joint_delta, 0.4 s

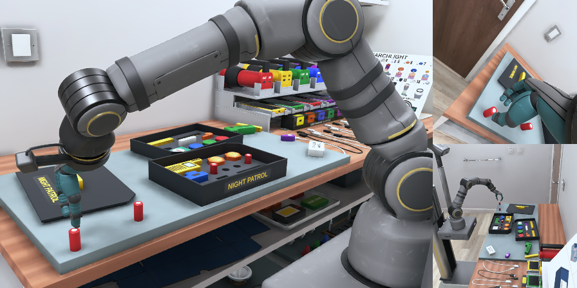R joints -44 29 22 87 -52 65 97, 385 382 82, 0 0 -100, 98 -19 0, 25, tips 13 20 105, 18 59 105, 4 58 105. Torso joints 480. Base. Camera -148 597 360, 69 -66 -29, -68 -73 4

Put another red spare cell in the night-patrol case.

R499504497508495491509501t500500500i500500500m500500500 B500500500
